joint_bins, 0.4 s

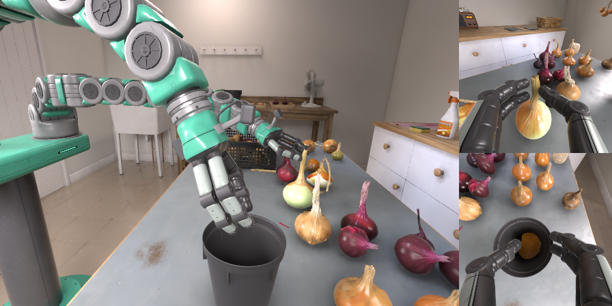R joints 17 19 -5 11 -2 16 88, 899 -402 173, 49 -18 -86, -12 -98 14, 45, tips 0 -32 146, 12 31 147, -12 31 147. L joints -31 30 17 2 64 13 15, 1039 -47 152, 75 -54 -37, -59 -81 0, 13, tips 0 13 145, 12 -18 147, -12 -16 146. Camera 915 -699 347, -11 95 -29, 99 12 2

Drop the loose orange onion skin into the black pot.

127 124 129 127 130 132 126 101 128 128 128 128 128 128 128 128 128 95 115 156 139 121 130 93 101 128 144 128 128 116 128 128 114 128
